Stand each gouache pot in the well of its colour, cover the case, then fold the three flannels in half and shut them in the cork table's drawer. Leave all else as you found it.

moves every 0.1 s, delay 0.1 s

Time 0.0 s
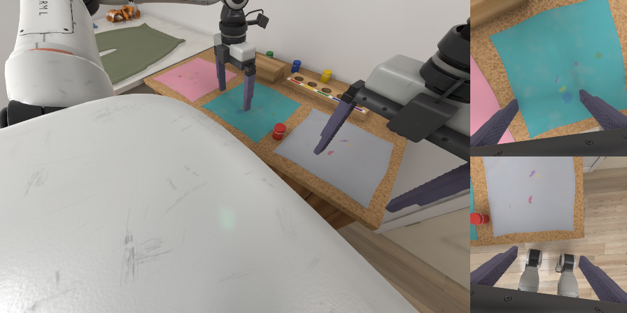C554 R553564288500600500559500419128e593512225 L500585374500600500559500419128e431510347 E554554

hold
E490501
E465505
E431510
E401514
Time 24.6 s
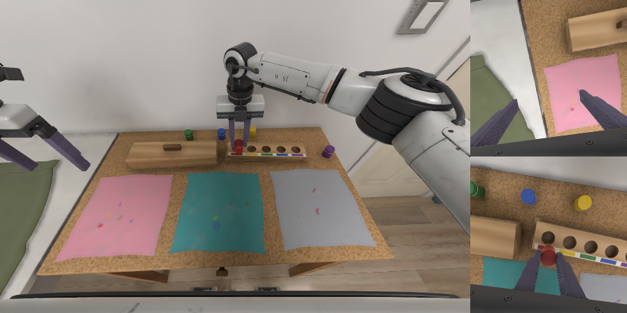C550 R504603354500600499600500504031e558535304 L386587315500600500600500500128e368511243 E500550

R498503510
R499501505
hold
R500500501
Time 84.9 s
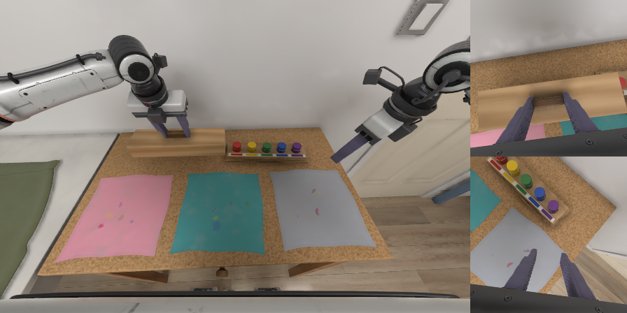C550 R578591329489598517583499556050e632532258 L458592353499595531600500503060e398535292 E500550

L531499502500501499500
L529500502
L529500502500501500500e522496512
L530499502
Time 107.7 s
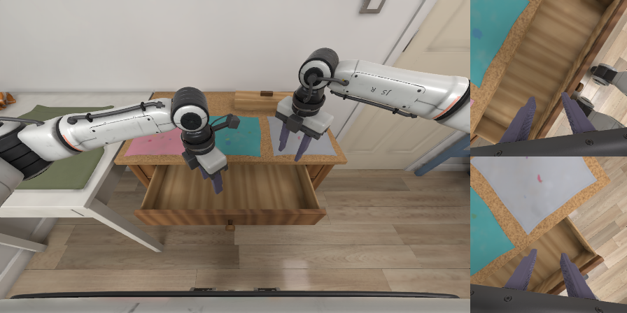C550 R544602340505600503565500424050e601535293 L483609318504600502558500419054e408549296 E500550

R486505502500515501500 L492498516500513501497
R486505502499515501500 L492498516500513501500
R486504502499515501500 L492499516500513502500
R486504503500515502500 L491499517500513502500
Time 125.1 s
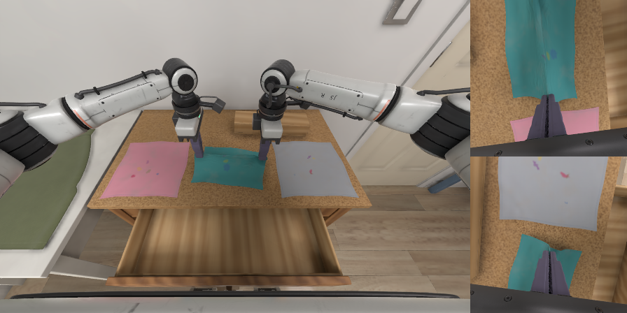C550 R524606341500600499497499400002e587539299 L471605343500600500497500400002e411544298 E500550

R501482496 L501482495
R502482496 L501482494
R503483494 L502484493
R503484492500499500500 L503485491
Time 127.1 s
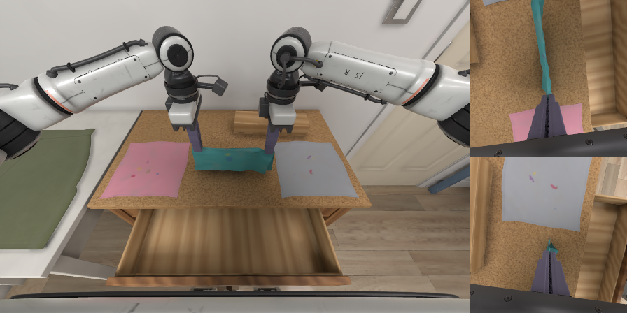C550 R527593335500600499498499400002e591533298 L473592337500600500499500400002e410538298 E500550

hold
hold
hold
hold
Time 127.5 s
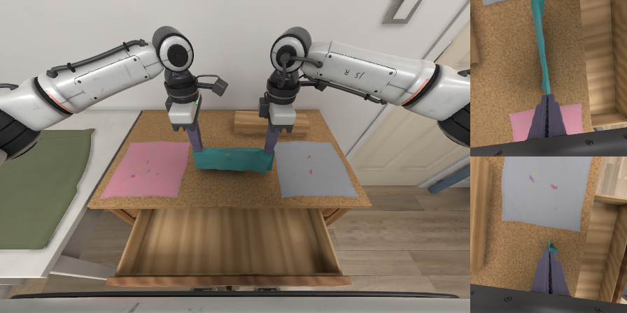C550 R527593335500600499498499400002e591533298 L473593337500600500499500400002e410538298 E500550

hold
hold
hold
hold
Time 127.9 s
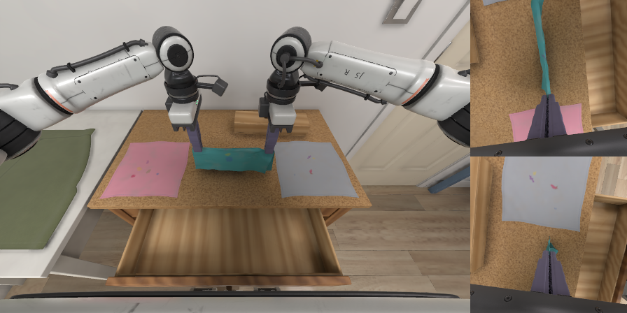C550 R527593335500600499498499400002e591533298 L473593337500600500499500400002e410538298 E500550

hold
hold
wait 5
R501500498 L501500498
R503500496 L503500496
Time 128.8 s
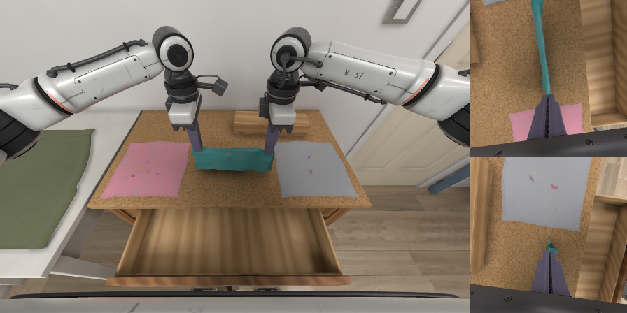C550 R527593335500600499498499400002e591533298 L473593336500600500499500400002e410538298 E500550

R506500493 L506500493
R509499491 L508500490
R512499487 L511499487
R513499485500499500500 L513499484
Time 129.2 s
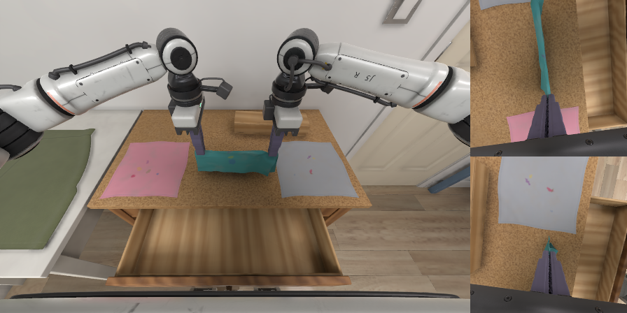C550 R530592331500600499498500400002e596533296 L477592332500600500499500400002e411539299 E500550

R514499484 L513499483
R515499484 L514500483
R515500484 L514500483
R515500484 L514500483499499500500
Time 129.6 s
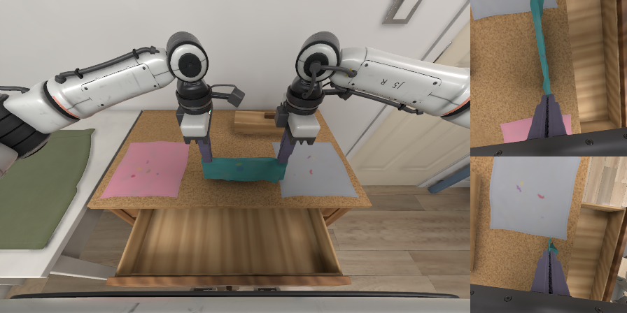C550 R536592324500600500499500400002e604533291 L483592325500600500499500400002e413539299 E500550

R514500484 L513499483
R514500484500499500500 L513499484
R514499484 L513500484e507492503
R514499485 L513500484e507487503
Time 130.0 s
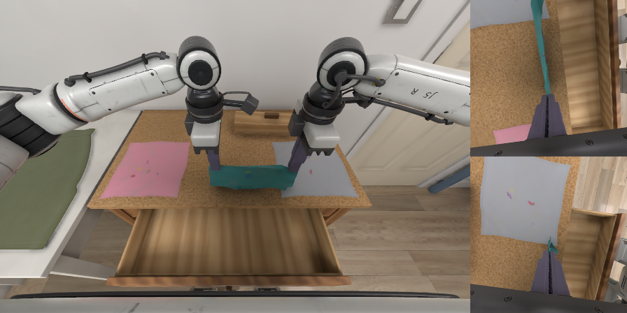C550 R543592317500600500500500400002e611533286 L489592317500600500500500400002e417538301 E500550

R514500485 L513500485e508491503
R513500485 L513500485500500500500
R513500486 L513500485
R514501486 L513500485
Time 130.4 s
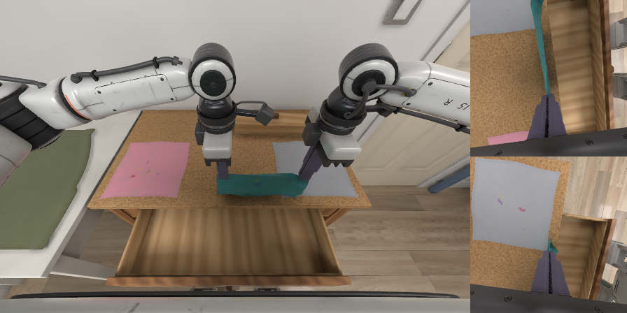C550 R548592310500600500500500400002e617534280 L495592311500600500500500400002e421536302 E500550

R514503485 L513502485
R515506484 L514505484
R515509483 L515509483
R515512484 L515512484
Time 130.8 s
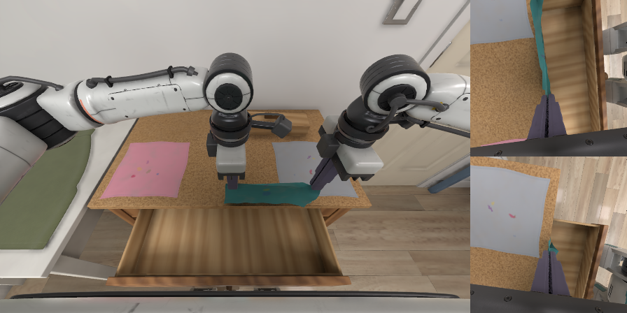C550 R555595303500600500500500400002e623535273 L501594304500600500500500400002e427538303 E500550

R512514487 L512514487
R509515490 L509515490
R505516496 L505516494
R502517499 L502517497
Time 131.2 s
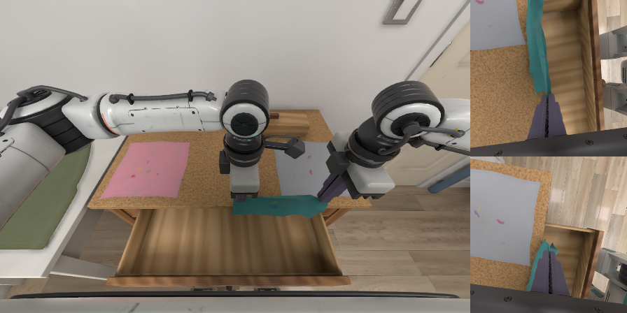C550 R559601299500600500500500400002e627537267 L505601299500600500500500400002e430541304 E500550

R500519500 L501519499
R500521500 L500521500
R500522500 L500522501
R500522500 L500523500
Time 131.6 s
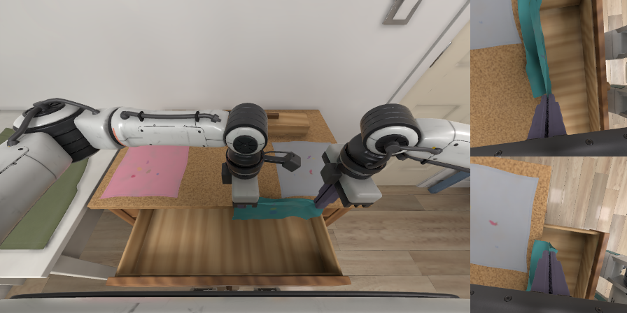C550 R559610299500600500500500400002e627541267 L505610299500600500500500400002e430546303 E500550

R500522500e500503500 L500522500
R500521500e500504500 L499522500
R500520501 L500521501
R500519500 L500520500
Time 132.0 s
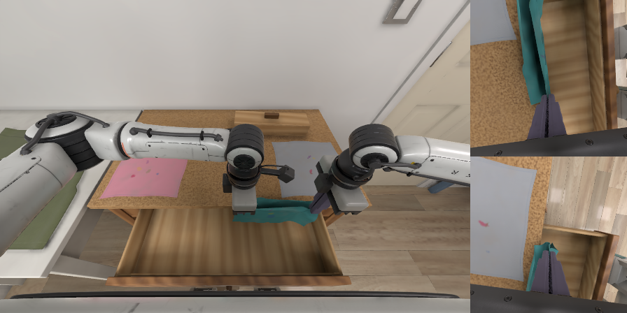C550 R559620299500600500500500400002e626543267 L505620299500600500500500400002e430551302 E500550

R500516500 L500517500
R500513500 L499513500
R500509500 L500509501
R500505500 L500505500
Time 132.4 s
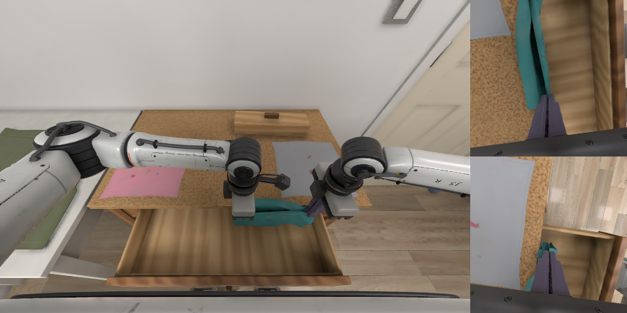C550 R559626299500600500500500400002e626546267 L505626299500600500500500400002e430554301 E500550

R500502501
L500501500
hold
R500500500 L500500500
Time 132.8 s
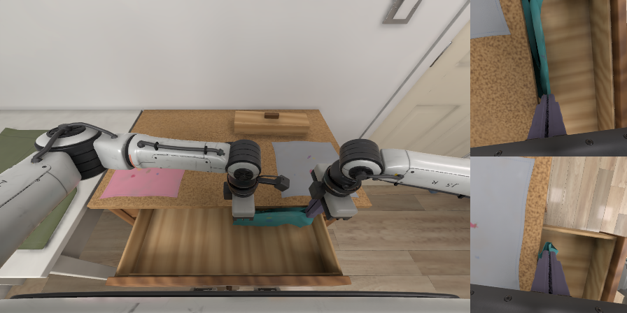C550 R559626299500600500500500400002e626546267 L505626299500600500500500400002e430555301 E500550

hold
hold
hold
hold
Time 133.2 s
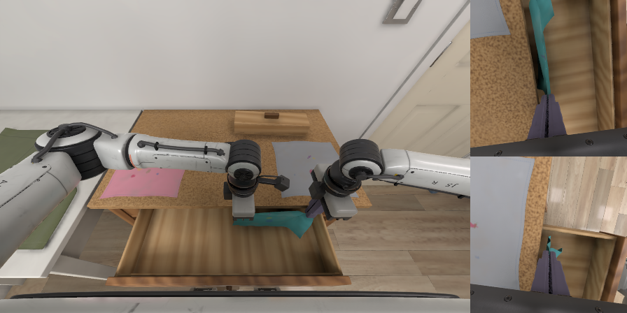C550 R559626299500600500500500400002e626546267 L505626299500600500500500400002e430555301 E500550

hold
hold
hold
hold
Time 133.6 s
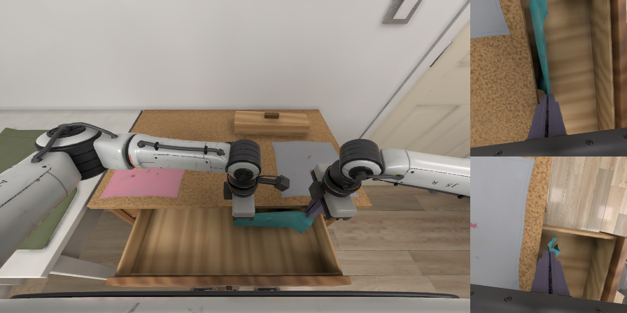C550 R559626299500600500500500400002e626546267 L505626299500600500500500400002e430555301 E500550

hold
hold
hold
hold
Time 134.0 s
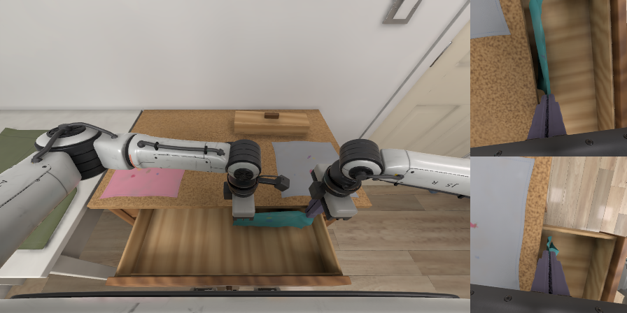C550 R559626299500600500500500400002e626546267 L505626299500600500500500400002e430555301 E500550

hold
hold
hold
hold
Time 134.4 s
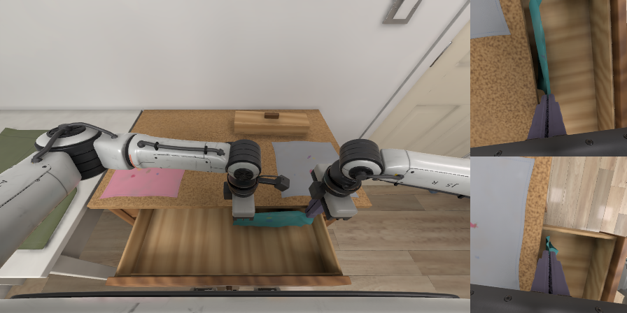C550 R559626299500600500500500400002e626546267 L505626299500600500500500400002e430555301 E500550

hold
hold
hold
hold
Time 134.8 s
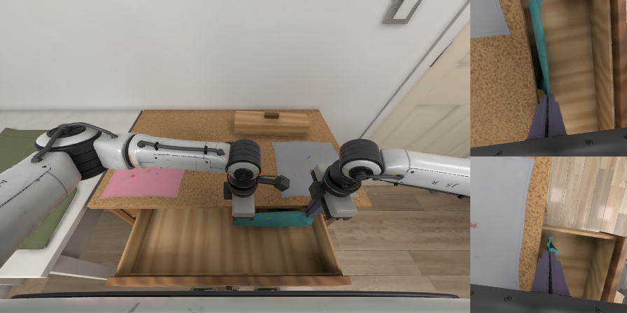C550 R559626299500600500500500400002e626546267 L505626299500600500500500400002e430555301 E500550

hold
hold
hold
hold
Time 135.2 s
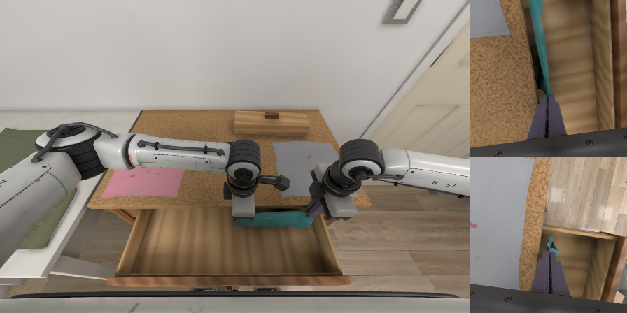C550 R559626299500600500500500400002e626546267 L505626299500600500500500400002e430555301 E500550

hold
hold
hold
hold
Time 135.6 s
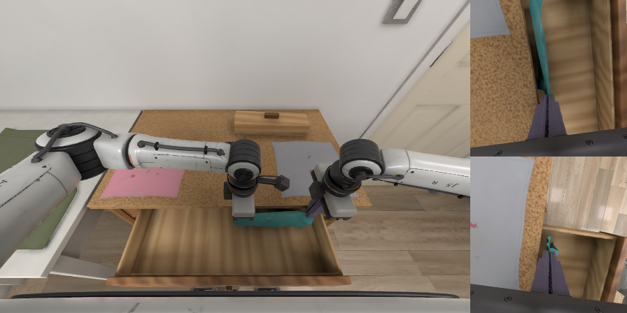C550 R559626299500600500500500400002e626546267 L505626299500600500500500400002e430555301 E500550

hold
hold
hold
hold
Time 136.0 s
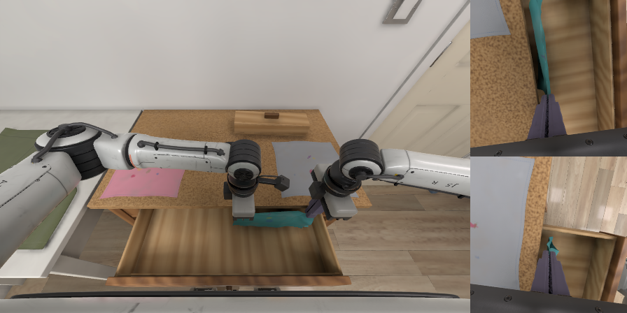C550 R559626299500600500500500400002e626546267 L505626299500600500500500400002e430555301 E500550

R500500499 L500500499
R500501497 L500501497
R501502495 L500502494
R501502492 L500502492
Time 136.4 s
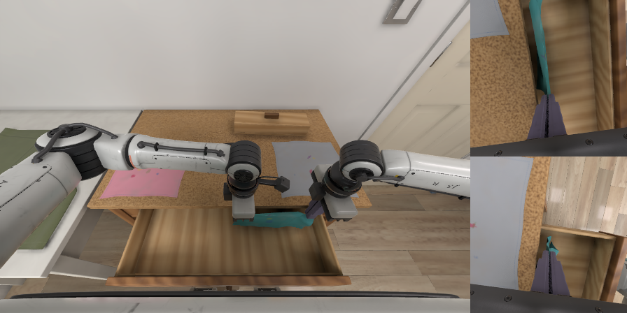C550 R559627298500600500500500400002e626546267 L505627298500600500500500400002e430555301 E500550

R500503489 L500503490
R500505488 L500504488
R500506488 L500505487
R500506487 L500506487
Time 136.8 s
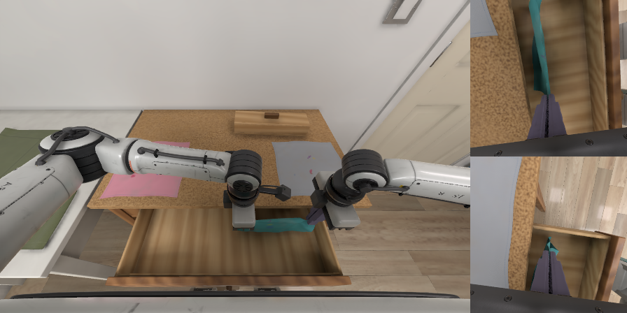C550 R559629293500600500500500400002e627547265 L505628293500600500500500400002e431557300 E500550

R500506488 L500507488
R500507488 L500508488
R500508489 L500508488
R500509489 L500508489
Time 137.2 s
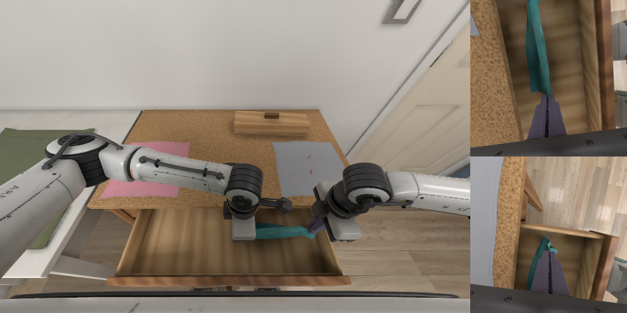C550 R559632288500600500500500400002e628548263 L505632288500600500500500400002e431559299 E500550

R501510490 L500509489
R501510490 L500510490
R500510490 L500510490
R500510490 L500510490
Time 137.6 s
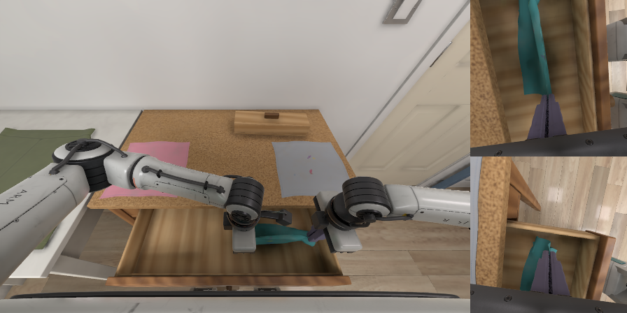C550 R559636283500600500500500400002e628550261 L506636283500600500500500400002e432562298 E500550

R500510490 L500511490
R500510490 L500511490
R501510490 L500510490
R501510490 L500510490
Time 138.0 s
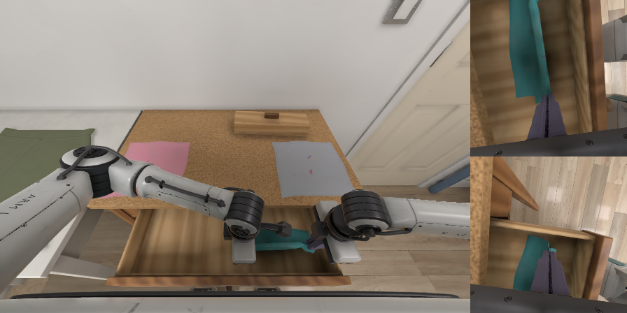C550 R559641279500600500500500400002e629552259 L506641278500600500500500400002e433566297 E500550

R500510491 L501510491
R500511491 L500511491
R500511491 L500511491
R500510491 L500510491
